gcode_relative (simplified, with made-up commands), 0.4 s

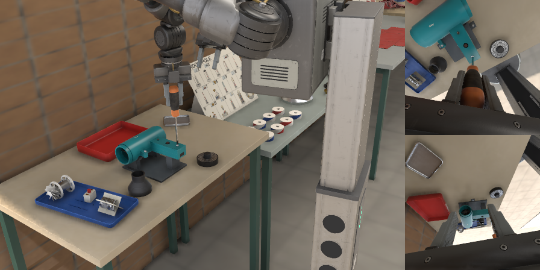R 471 -311 258, -1 53 -85, -100 0 0, 54. L 415 41 253, 1 0 -100, -81 -59 -1, 29. Base. Camera -284 1199 791, 42 -80 -44, -90 -44 -4

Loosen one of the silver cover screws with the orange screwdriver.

T2 G91 G1 X-0.1 Y0.6 Z0.1 A0.1 B-0.1 C-50.6 S0.2
